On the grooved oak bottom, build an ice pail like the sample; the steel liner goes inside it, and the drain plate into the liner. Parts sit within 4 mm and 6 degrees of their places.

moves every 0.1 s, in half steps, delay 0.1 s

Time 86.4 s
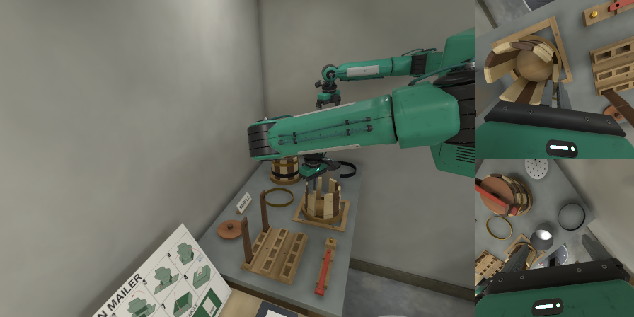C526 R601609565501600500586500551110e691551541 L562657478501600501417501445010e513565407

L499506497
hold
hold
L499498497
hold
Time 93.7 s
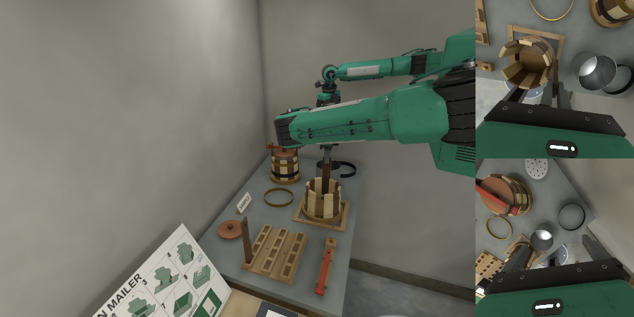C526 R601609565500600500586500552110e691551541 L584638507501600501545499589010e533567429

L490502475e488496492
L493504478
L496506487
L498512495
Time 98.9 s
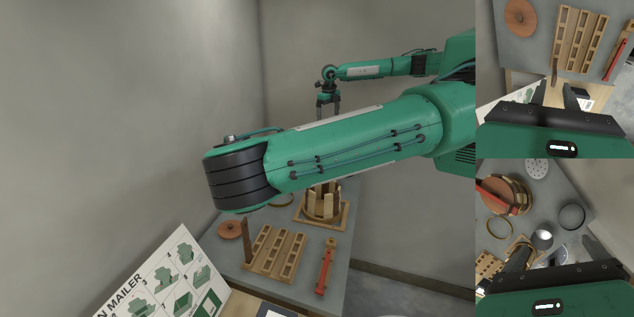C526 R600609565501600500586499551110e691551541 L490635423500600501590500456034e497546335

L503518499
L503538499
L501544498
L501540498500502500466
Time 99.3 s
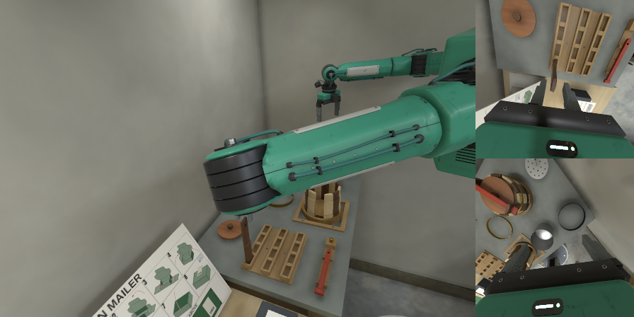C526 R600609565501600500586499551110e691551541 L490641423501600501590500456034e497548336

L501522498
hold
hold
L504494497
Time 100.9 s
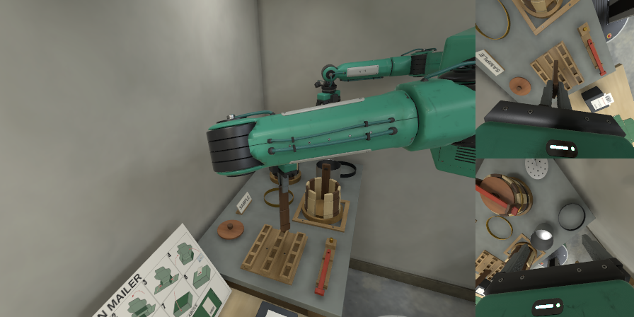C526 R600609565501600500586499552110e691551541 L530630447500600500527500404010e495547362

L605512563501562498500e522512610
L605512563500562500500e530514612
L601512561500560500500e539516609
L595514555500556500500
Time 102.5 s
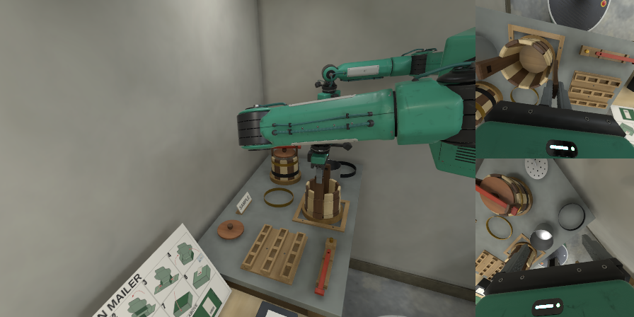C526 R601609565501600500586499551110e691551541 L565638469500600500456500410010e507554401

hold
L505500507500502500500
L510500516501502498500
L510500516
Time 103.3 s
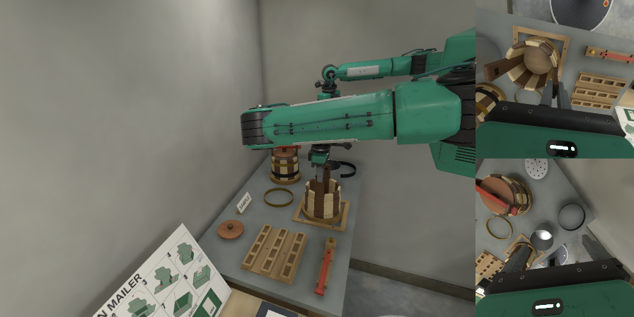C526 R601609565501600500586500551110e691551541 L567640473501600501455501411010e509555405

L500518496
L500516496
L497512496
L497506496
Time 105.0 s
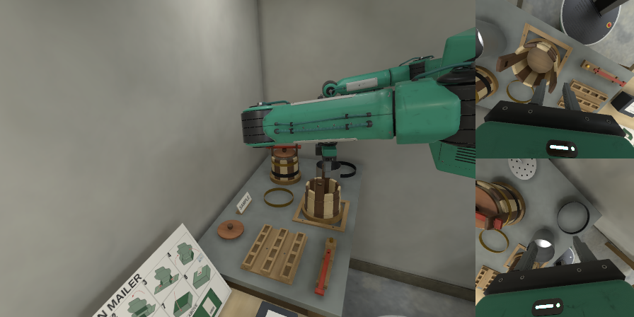C526 R603632567501600500593500537067e690560540 L575631472500600501488501401031e510554407

R512626508500526500500 L563450487500418500500e519496530
R512626508500526500484 L560450488500420500500e520496531
R512622508502526501500 L560452488500422500500
R511606505502520501497 L548468489500436500500
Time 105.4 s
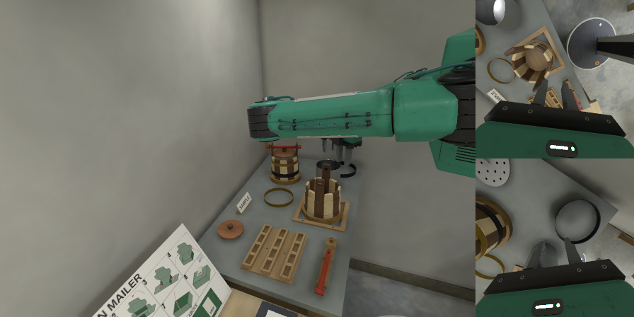C526 R605661570501600499598499517033e685572536 L589620470500600501548501412028e515552414

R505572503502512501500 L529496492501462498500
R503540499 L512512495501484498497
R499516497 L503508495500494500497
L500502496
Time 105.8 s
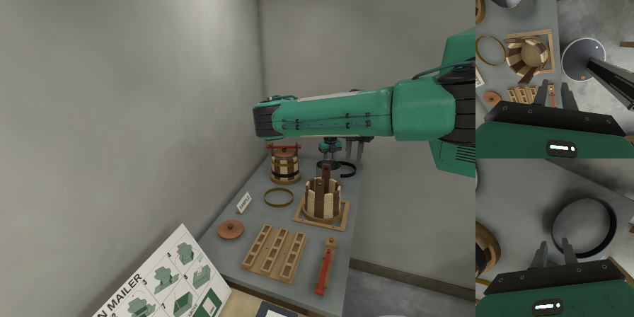C526 R607679571500600499600500507030e680581532 L596617469500600501574500433025e518554418

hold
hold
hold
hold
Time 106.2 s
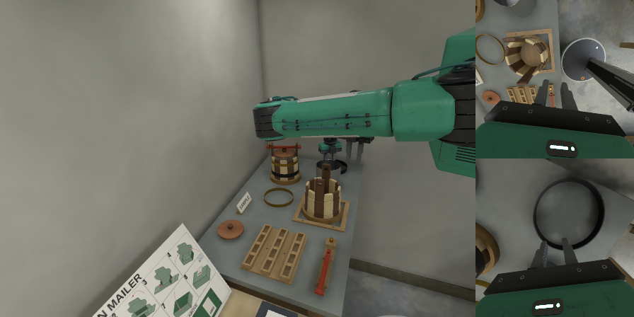C526 R607679572500600500600500507030e680581532 L596618469500600501575500433025e518554418

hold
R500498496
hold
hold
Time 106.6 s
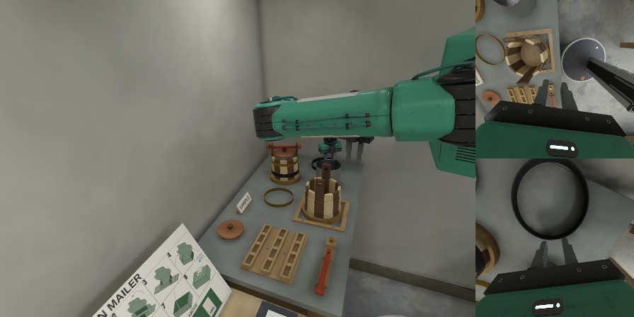C526 R607679572500600500600500507030e680581532 L596618469500600501574500433025e518554418

hold
R507494495500516500500 L475496514500496500500
R516492495500532500500 L447494534500492500500
R528490494500552500500 L417492552500486500500
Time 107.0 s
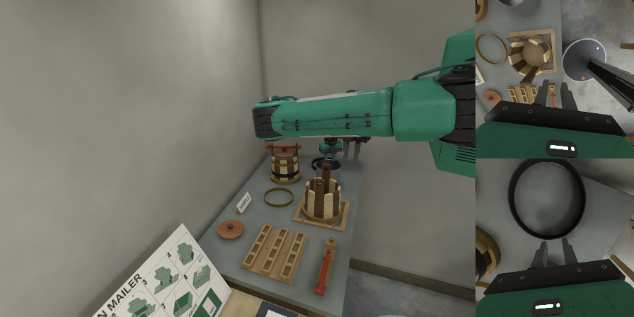C526 R608679571500600500600500498030e681581532 L592617472500600501576500435025e518554417

R536490491502568501500 L397490566501484498500
R539490490502574501500 L389488572501482498500
R539488490500576500500 L389488572500482500500
R538486492500574500500 L389488573502482501500
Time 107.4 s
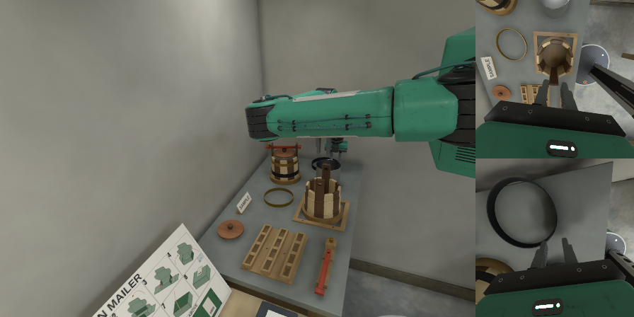C526 R615677570500600500586500450030e689580532 L570616487501600500584499445025e513552412

R536492491500570500500 L393492569502484501500
R524506492500548500500 L425506545502488501500
R512518495500522500500 L461518523
R505514496500508500500 L483516507501498503500
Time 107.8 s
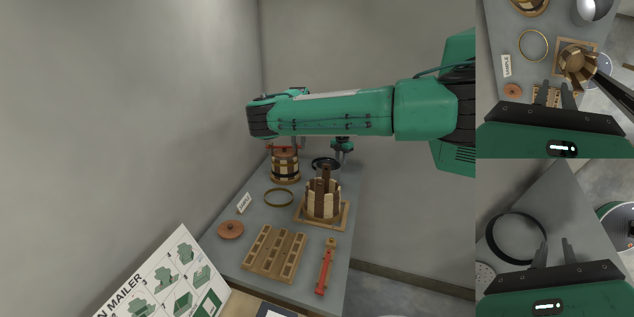C526 R622678569500600500557500418030e697580532 L550616500501600500589499454025e514550413

R500504496 L496506500
hold
L502498496
hold
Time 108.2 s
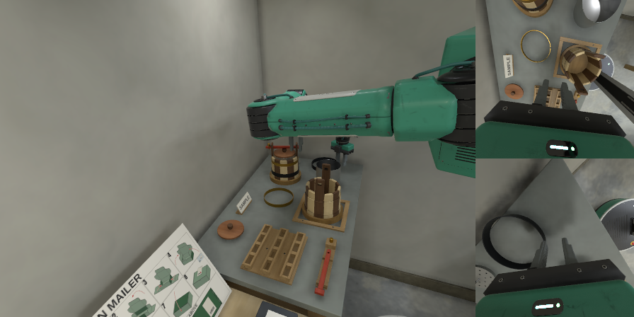C526 R622679569500600500556500417030e696581531 L549618501500600500589500455025e514551414

hold
hold
hold
R499496497
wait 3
R478488504500520500500
R456482511500538500500
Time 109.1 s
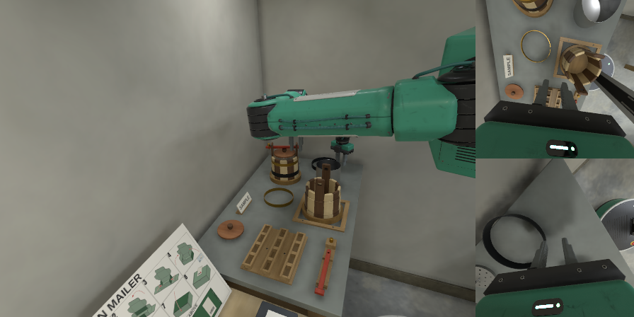C526 R622679569500600500554499416030e694581532 L549618501500600500589500455025e514551414

R458492512500534500500
R471508508503524499500
R486508502503514499500
R496502498
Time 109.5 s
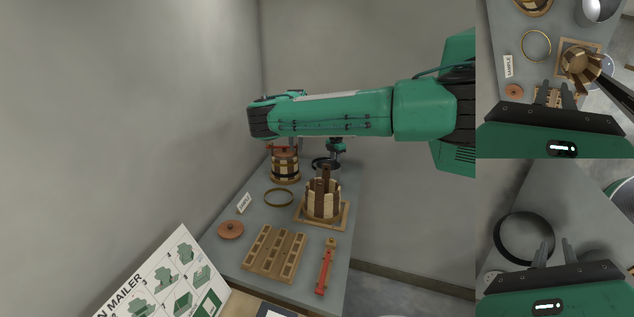C526 R614679572501600500534500406030e688583531 L549618501500600500589500455025e514551414

hold
hold
R499498497
hold
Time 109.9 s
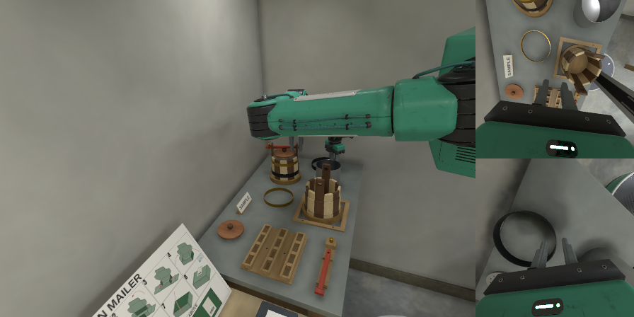C526 R613679572501600500532500405030e687583531 L549618501500600500589500455025e514551414

R499500497
R500514496
R501532494499500502500
R501538494
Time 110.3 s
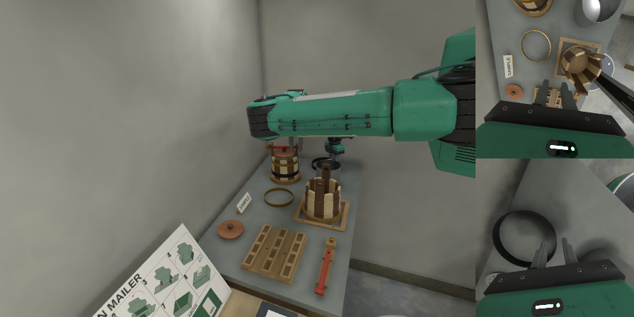C526 R613681572501600500532500405030e686584531 L549618501500600500589500455025e514551414

R503534495500500500470
R501518494
hold
hold
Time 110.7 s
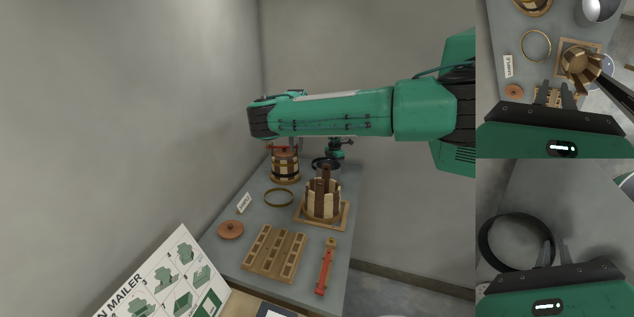C526 R613688572500600499532499405007e683587529 L549618501500600500589500455025e514551414

R499492497
R500470496
R498440490500498500500
R495410475502494501500
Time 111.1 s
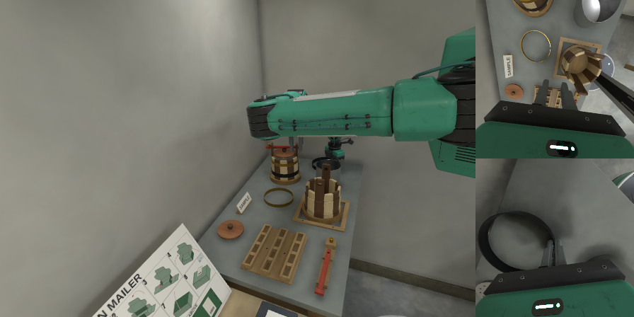C526 R613686571500600499532499405003e684586529 L549618501500600500589500455025e514551414

R489388456502490501500
R485380441500488500500
R484386431500484500500
R479402418500480500500
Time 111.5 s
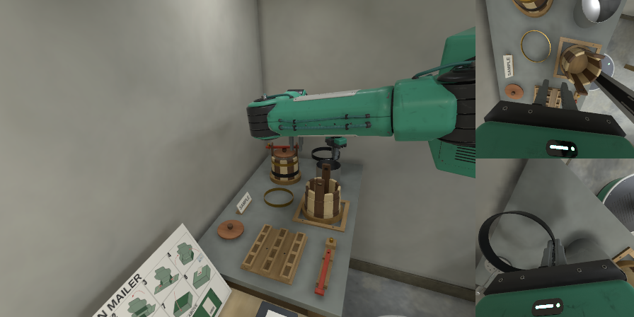C526 R611664563500600500539500408003e694576534 L549618501500600500589500455025e514551414

R475418404500476500500
R472432392500474500500
R471438384500474500500
R471442382498472499500
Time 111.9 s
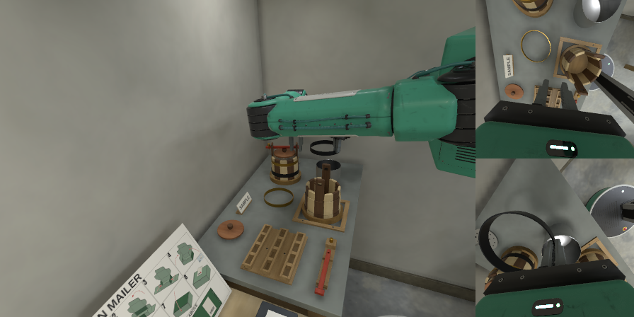C526 R606646543500600500554500416003e698571536 L549618501500600500589500455025e514551414

R470444379498472499500e462492508
R470452379500472500500
R469460376500470500500
R469470372500470500500
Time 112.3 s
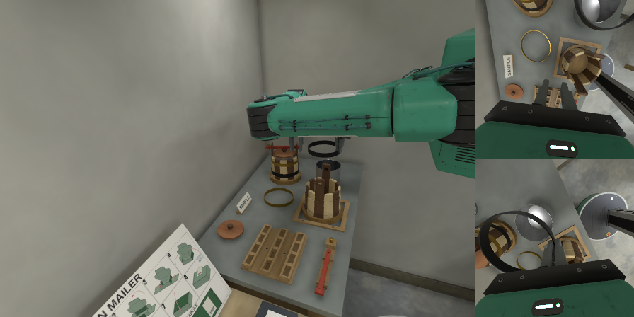C526 R601635518500600500570500429003e691569537 L549618501500600500589500455025e514552414

R469480372500470500500
R468484374500470500500
R471488384499472502500
R480504416499482502500
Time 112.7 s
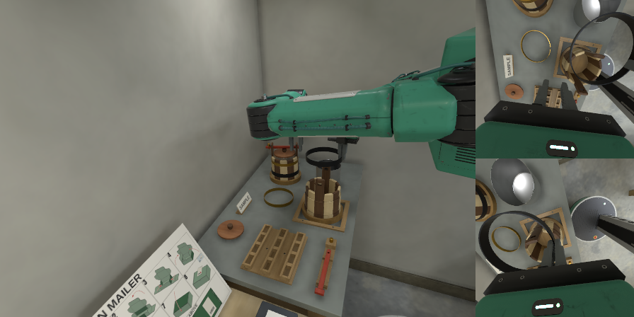C526 R594630491501600500585499447003e675573535 L549618501500600500589500455025e514552414

R491518455500490500500
R497516483
hold
R503498499
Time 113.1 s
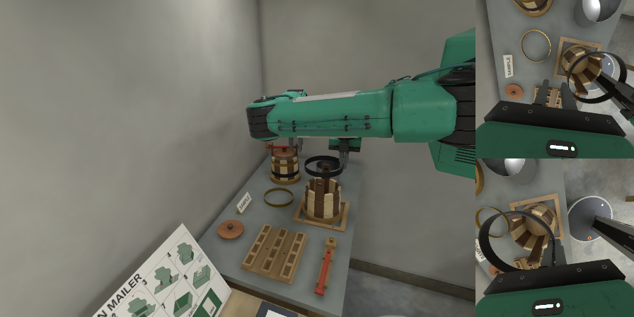C526 R591632479501600500590499456003e666577532 L549618501500600500589500455025e514552414

hold
hold
R499498497501500503500
hold
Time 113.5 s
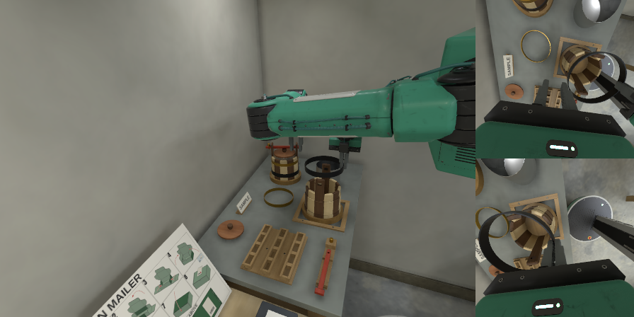C526 R591632479501600500590499456003e667577532 L549618501500600500589500455025e514552414

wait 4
R501498498
hold
hold
hold
R502506496503500504500 L511512492
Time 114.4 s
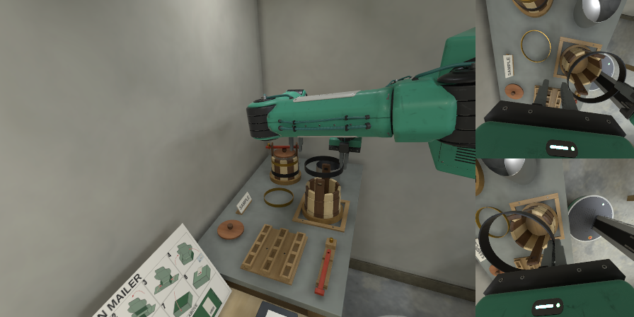C526 R591633479500600500590500456003e667577532 L549618501500600500589500455025e514552414

R503514495 L524526488
R503518495501500503500 L536538482
R500518496501500503500 L540546478
R501528498 L533562479
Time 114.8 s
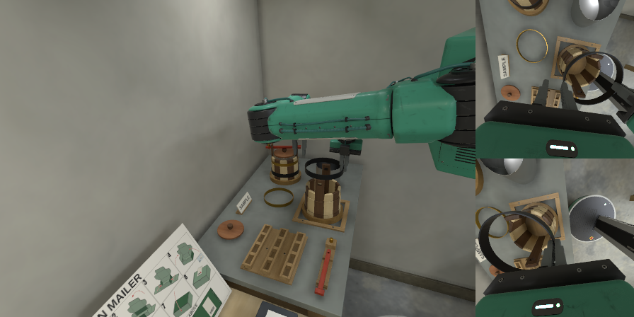C526 R591636478499600500590501456003e668578532 L554623499500600500589500455025e515555414

R501536498 L521574486
R499542497 L512582490
R499544497 L507580495
R501538498 L505568496
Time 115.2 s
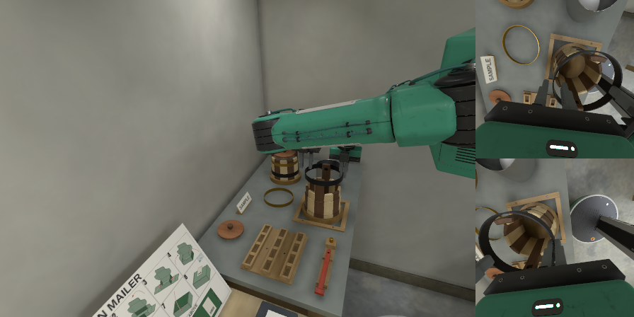C526 R591644479498600501590502456003e669582530 L559639496500600500589500455025e518563414

R501526498 L505546496
R496514500500500500500 L510524494
R489502503499502497500 L512508490
R487498504499502497500 L511500492
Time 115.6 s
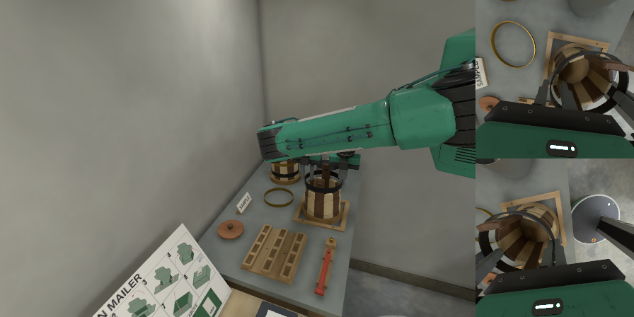C526 R591651479499600500590501456003e669585529 L560651495500600500589500455025e520569414

R486498506501502498523 L513498491
L515498492499502497500
hold
hold
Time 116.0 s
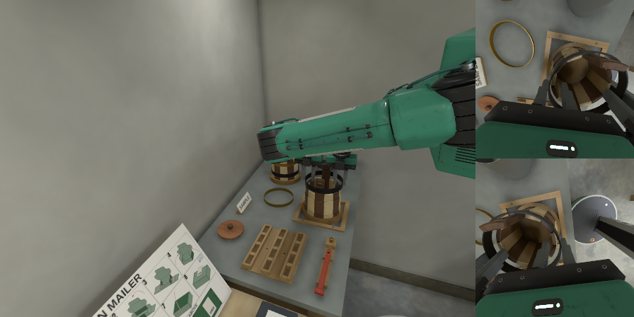C526 R589651479502600499589498455027e667584528 L561651495500600501589501455026e520570414

R497498501
R495504502 L504504497
R492512503 L501512498
R493522501 L501524498
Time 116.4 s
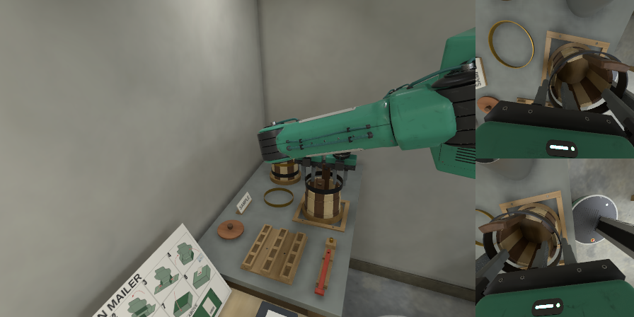C526 R589652480501600500589499455027e667585528 L561652495500600501589500455027e520570414

R496530500 L505530496
R497526501 L505528494
R499518502 L506518496
R498510499 L506510496
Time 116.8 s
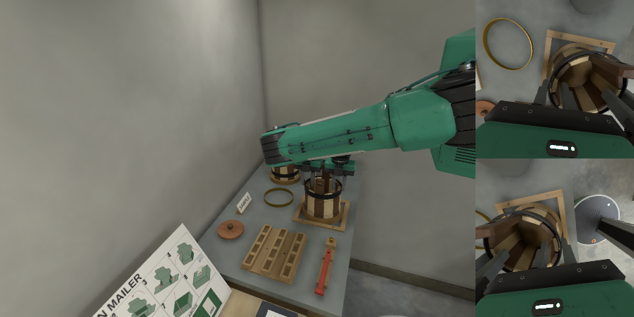C526 R588659480501600500589498455027e666587527 L560659495500600501589500455027e522573414

hold
R497498501
hold
L505498496
hold
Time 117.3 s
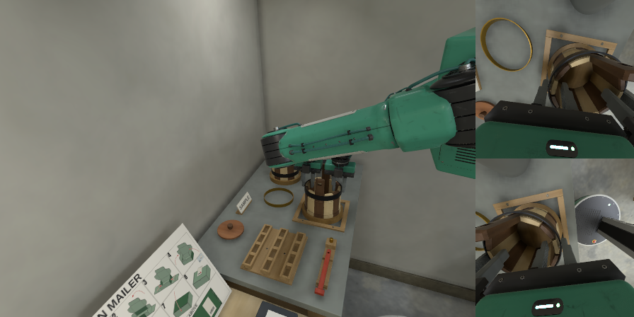C526 R588660480501600500589499455027e666588526 L561660495500600501589500455026e523574415

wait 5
R496502500 L505502496
R495508502 L505508494
R495510502 L507510495501502498500
R496512500 L506512496
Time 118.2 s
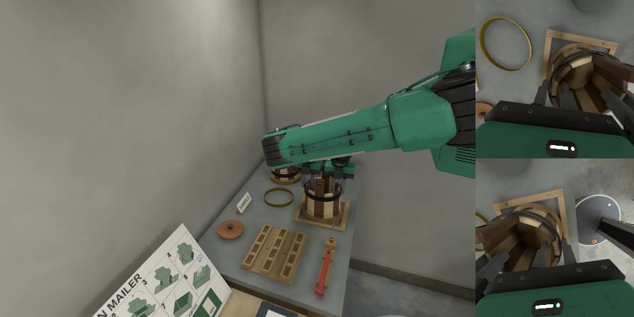C526 R588662480502600500589498455028e666588526 L560661495500600501589500455027e523575415

R496520500 L507522495
R496530500 L507530495500500500500
R497538501 L507538495
R497542501 L509544496
